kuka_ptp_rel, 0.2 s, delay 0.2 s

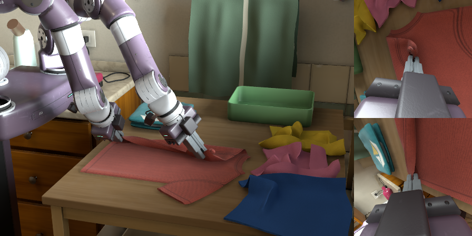R joints -14 -4 78 92 89 43 -69, 307 30 836, 0 70 -71, 0 -71 -70, 5. L joints -35 48 19 73 -56 37 48, 562 -25 839, 49 27 -83, -41 -77 -49, 5. Torso joints 655. Base. Camera 850 -1221 1383, -26 90 -34, 96 28 -1

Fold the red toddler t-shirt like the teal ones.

R: PTP_REL {A1 -0.90, A2 -0.38, A3 -0.47, A4 0.27, A5 0.24, A6 -0.21, A7 0.87}
R: GRIP(22.0)
L: PTP_REL {A1 0.55, A2 -0.33, A3 -0.07, A4 0.23, A5 0.06, A6 -0.18, A7 -0.60}
L: GRIP(24.2)
